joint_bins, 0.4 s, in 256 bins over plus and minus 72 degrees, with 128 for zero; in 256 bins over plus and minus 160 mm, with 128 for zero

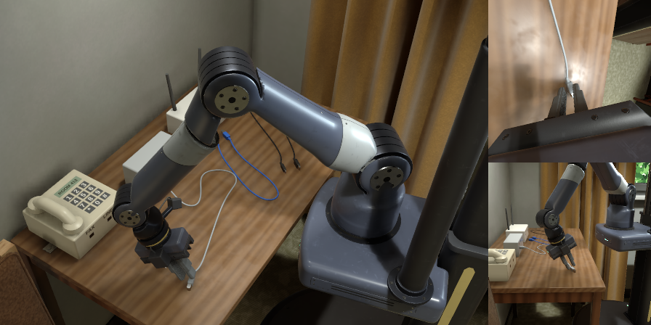R joints -27 60 81 9 65 -77, 399 210 809, -44 -6 -90, -89 -13 44, 16. Torso joints 523. Camera 64 867 1842, 22 -69 -69, -95 -32 2

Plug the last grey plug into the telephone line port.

128 130 129 128 126 128 37 128
